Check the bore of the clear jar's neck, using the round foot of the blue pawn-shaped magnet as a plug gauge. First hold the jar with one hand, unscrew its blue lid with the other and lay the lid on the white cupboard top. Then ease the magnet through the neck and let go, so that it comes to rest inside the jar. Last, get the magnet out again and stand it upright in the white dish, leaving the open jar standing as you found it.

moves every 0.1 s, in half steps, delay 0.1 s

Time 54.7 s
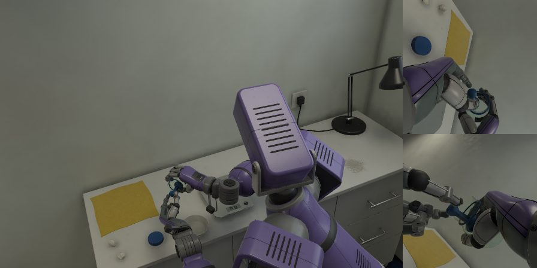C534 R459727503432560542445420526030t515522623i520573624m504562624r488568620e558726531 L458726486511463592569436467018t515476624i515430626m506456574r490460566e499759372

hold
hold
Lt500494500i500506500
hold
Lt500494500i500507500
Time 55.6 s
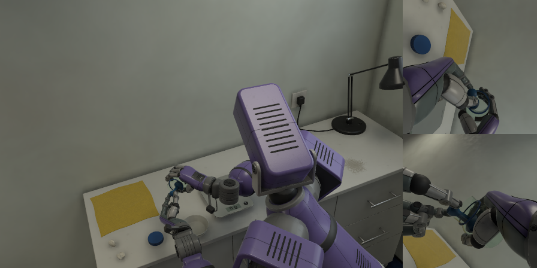C534 R459727503432560542445420526030t515522623i520573624m504562624r488568620e558726531 L458726486511463592569436466009t515471625i516437627m506456574r490460566e498759372

Lt502480493i503519492r500500497
L500496500t502479493m500500497
L499492498496498501500t502478493i503519493m500500497r500500497
L498486493493498502500m500500497r500500497
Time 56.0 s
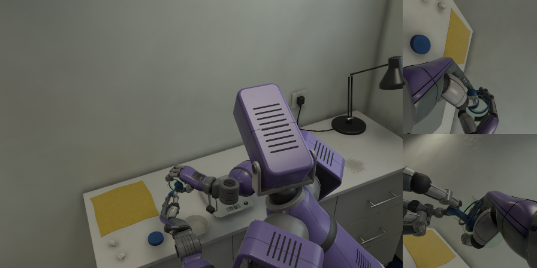C534 R459727503432560542445420526030t515522623i520573624m504562624r488568620e558726531 L458725486511463592569436466007t515470624i515439625m506456571r490460563e498759372

L497480489493498504500m500500497
L491482479493498504500m500500497r500500497e481490487
L487488470e479488472
L483494462498500501500m500500497r500499497
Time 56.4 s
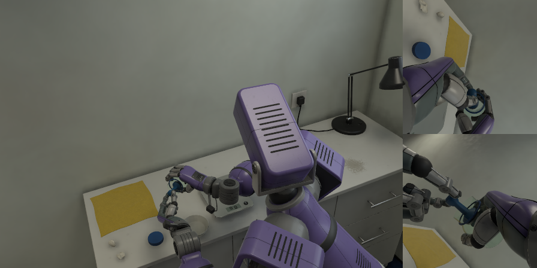C534 R459727503432560541446420526030t515522623i520573624m504562624r488568620e558726531 L457722482511469594571436471007t515469624i515439625m506456567r490460559e496758371

L483496462
R504500507 L487498470495502505500m500500497r500499498
R510502523 L498504483487506511500
R524504543495500503500 L509508498481510518500
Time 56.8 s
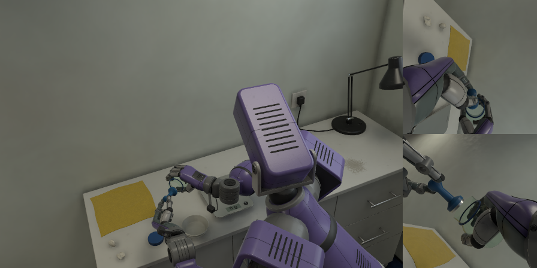C534 R459727504432560542446420526030t515522623i520573624m504562624r488568620e559726532 L454721476512471595572436472007t515469624i515439625m507456565r490459557e492755363

R536510561488502507500 L516512510477512523500m500499499r500498499
R545514572482504512500 L521512516475512524500
R549518573476506514500 L521512516473512524500
R552520570471506517500 L519510515473512524500e459474508
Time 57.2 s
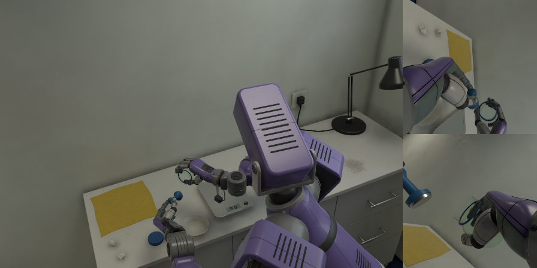C534 R467729518428559537451420535030t515522623i520573624m504562624r488568620e573716536 L458725477524493597580445476008t515469624i515439625m507455563r490457556e485751361

R557522565470508519500 L519512515475512524500e460472510
R561522558471508517500 L521512516475512524500
R566522555471506517500 L521512516473512526500
R570522549470506519500 L521510516473512526500
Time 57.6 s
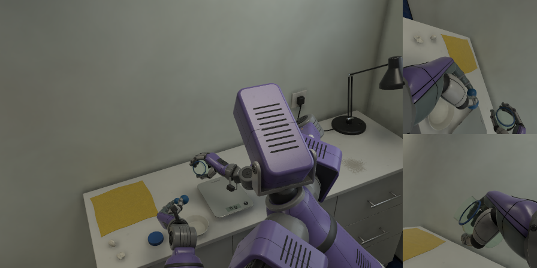C534 R480734531422556527464424554030t515522623i520573624m504562624r488568620e586700538 L463728481531517593588457478008t515469624i515439625m507455563r490457556e477746363

R573522544470508519500 L523512516473512524500
R575522538471508517500 L522512518473512524500
R575522530471508517500 L520510518473512524500
R576520524470508519500 L520510518473512524500
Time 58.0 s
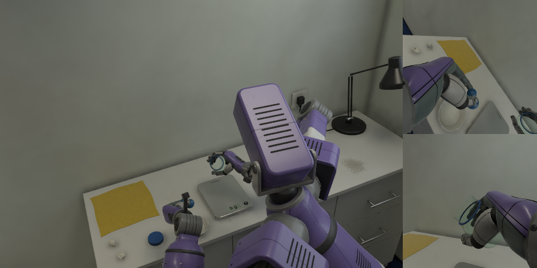C534 R494738539416551520476433570030t515522623i520573624m504562624r488568620e591684538 L467732484534539586592468478008t515469624i515439625m507455563r490457556e471741370

R578516518470506519500e512466493 L522512518475512523500e475472541
R579510513471506517500 L523512516475512524500
R580506509470508519500 L523514516473512524500
R578504502471508517500 L519522515473512524500
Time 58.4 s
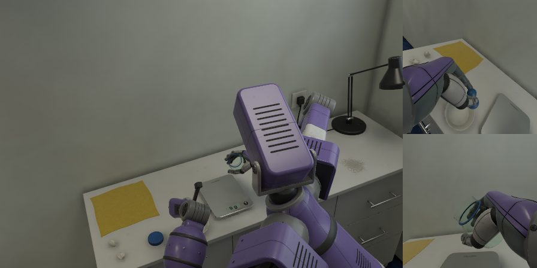C534 R512741543411543514488447584030t515522623i520573624m504562624r488568620e593676536 L472735487532561573595481474008t515469624i515439625m507455563r490457556e465735379

R578502496471508517500 L513534512473512524500
R578502487470508519500 L508546508473512524500
R573504482470506519500 L505552505475512524500e494486521
R568514485471506517500 L501548502478510521500
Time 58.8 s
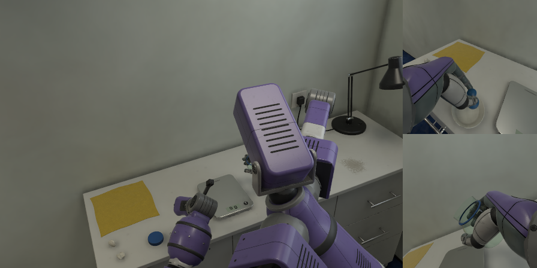C534 R529741542406533510499467594030t515522623i520573624m504562624r488568620e594671535 L475743489525579556595493468008t515469624i515439625m507455563r490457556e464732388

R562530492473506518500 L501534502484508514500
R556552500475506516500 L500522500489506510500
R549574511476506514500 L500510500
R538574514478504513500 L500502500
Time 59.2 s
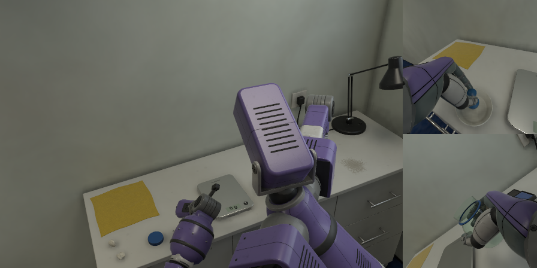C534 R544749540403521509507489599030t515522623i520573624m504562624r488568620e594676536 L475752489517589543593501463008t515469624i515439625m507455563r490457556e463730390

R526558511485504509500
R514534508491502504500
R507514504496502501500
R502502501
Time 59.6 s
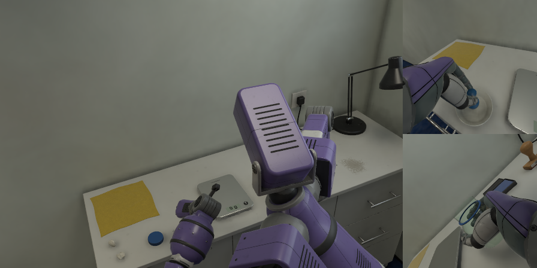C534 R549760543402515508509500600030t515522623i520573624m504562624r488568620e595688536 L475752489517589543593500463008t515469624i515439625m507455563r490457556e463730391

Ri500486498m500493498
hold
R500502500 L500504500
R500508500 L500510500
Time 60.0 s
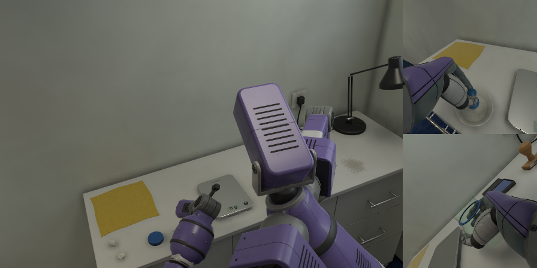C534 R549760543402516509509500600030t515522623i521573624m504562624r488568620e595688536 L475752489517588543593500463008t515469624i515439625m507455563r490457556e463730391

R500514500 L501520502
R500518500 L501526502501500498500
R500518500 L499526502
R498516499 L500522500
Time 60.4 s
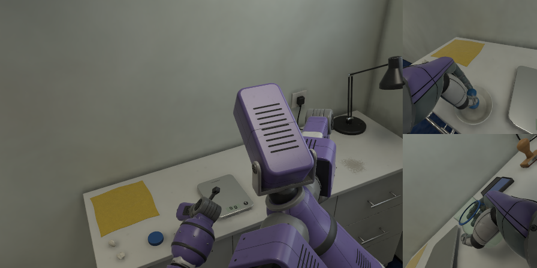C534 R549763543402516509509500600030t515522623i521573624m504562624r488568620e595690536 L475757489518588543593500463008t515469624i515439625m507455563r490457556e464732390

R500510500 L500514500
R500506500 L500510500
R500504500 L500506500
hold
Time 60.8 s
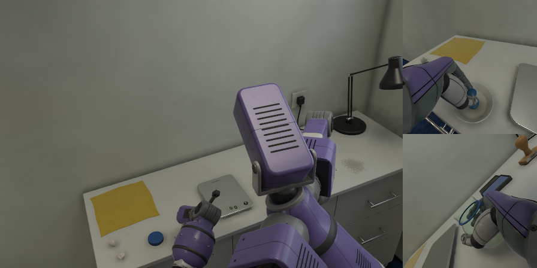C534 R549765543402516509509500600030t515522623i521573624m504562624r488568620e595693536 L475759490518588544593500463008t515469624i515439625m507455563r490457556e466734389

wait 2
Rt501515497i500493499m500496498r500497499 Lt501489497i501510497
Rt500499500i500499500m500499500r500499500 Lt499500500i500501500
Ri500501500m500501500r500501500 Lt500501500i500499500
Rt500499500i500502500m500502500r500502500 Lt500502500i500499500
Ri500502500m500503500r500503500 Lt500502500i500498500
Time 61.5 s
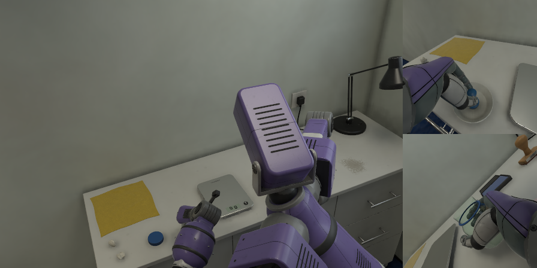C534 R549765543402516509509500600034t515518623i521573624m504562624r487568620e595693536 L475759490518588544593500463010t515471625i515437626m507455563r490457556e466734389

Rt500499500i500502500m500503500r500503500 Lt500502500i500498500
Rt500492501i500510501m500514501r500511501 Lt500507500i500491500m500502503r500502504
Rt500484501i500517501m500521501r500515501 Lt500512500i500487500m500501504r500503506
Rt501477501i499522501m500525501r500517501 Lt500516500i500483500m500501507r500502507
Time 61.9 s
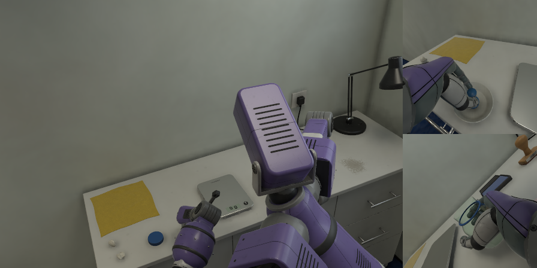C534 R549765543402516509509500600042t515516623i521578624m504568625r487574621e595693536 L475760489518588543593500463015t515474625i515433626m507455564r490457556e466734389

Rt500480500i500519500m500521500r500519500 Lt500513500i500487500m500500506r500501506
Rt500490500i500508501m500515500r500514500 Lm500500506r500500504
Rt500499500i500501500r500509500 Lm500500504r500500503
Ri500496501
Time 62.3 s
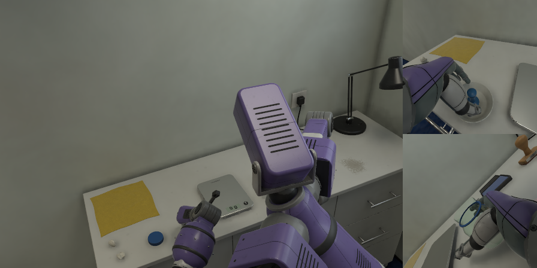C534 R549765543402516509509500600092t515492624i521603625m504596626r487597622e595693536 L475760490518588543593500463039t515490625i515416626m507456571r490460564e466734389

Ri500498500
R502496501 L499496498
R506490500 L497490495e492490498
R511480499 L496480491e488486497
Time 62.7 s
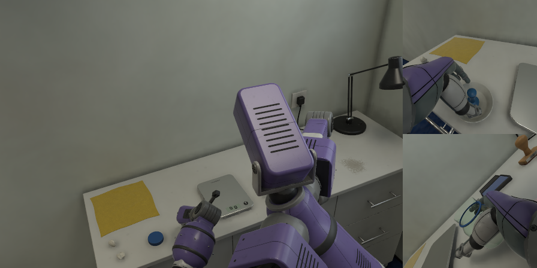C534 R549765543402516509509500600090t515494624i521599626m504599626r487600622e595693536 L475759489518588543593500462040t515491625i515416626m507456574r490459566e466734389

R516468500501498498500 L495466486e487484495
R525458500501498490500 L492448481e483478493
R531452500499496479500 L491434479e478472496
R535450499497496472500 L490424477e478466498
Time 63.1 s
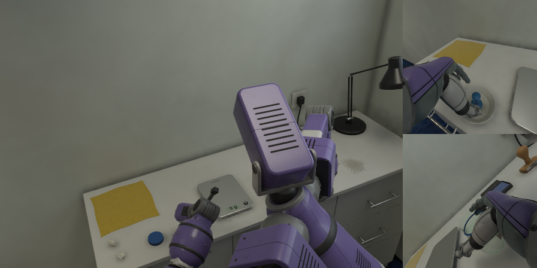C534 R553759543402519509509500600090t515494624i521599626m504600626r487600622e595685536 L474752487518588544593500463040t515491625i515416626m507456574r490459566e463730388

R537450499498496468500 L491422479e479464501
R541448501498494467500 L492428481e481464503
R539450500498494467500 L495452486
R533454500499494471500 L498472493
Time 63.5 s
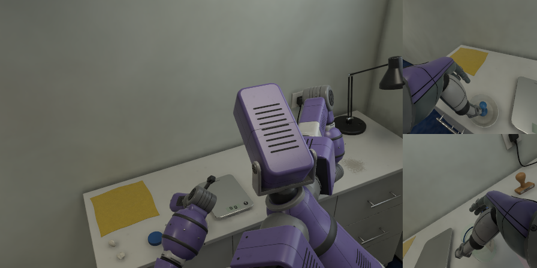C534 R562749542409542505505500600090t515494624i521599626m504600626r487600622e591664535 L472736482518588544593500463040t515491625i515416626m507456574r490459566e458723387

R525466500500496477500 L499488498
R514480502499498487500
R506492502499498496500
hold
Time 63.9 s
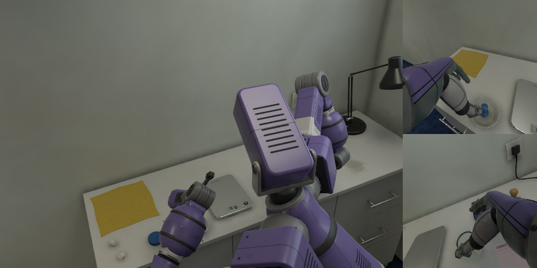C534 R568741542418557502502500600090t515494624i521599626m504600626r487600622e584651532 L471732481518588544593500463040t515491625i515416626m507456574r490459566e457721388

R500502500500500500500
hold
hold
hold
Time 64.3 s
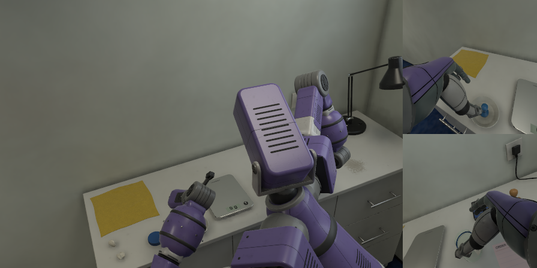C534 R568741542418557502502500600090t515494624i521599626m504600626r487600622e584651532 L471732481518588543593500463040t515491625i515416626m507456574r490459566e457721388

hold
hold
hold
hold
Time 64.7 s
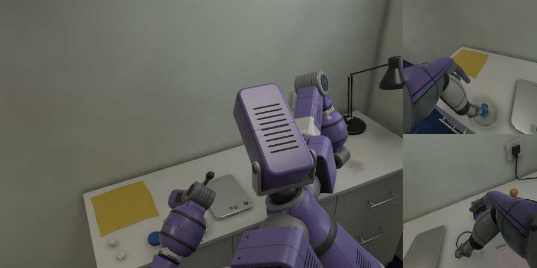C534 R568741542418557502502500600090t515494624i521599626m504600626r487600622e584651532 L471732481518588543593500463040t515491625i515416626m507456574r490459566e457721388

hold
hold
hold
hold
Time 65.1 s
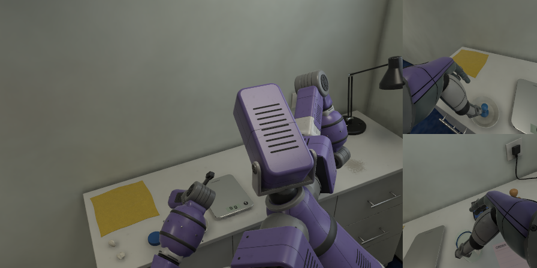C534 R568741542418557502502500600090t515494624i521599626m504600626r487600622e584651532 L471732481518588543593500462040t515491625i515416626m507456574r490459566e457721388

done
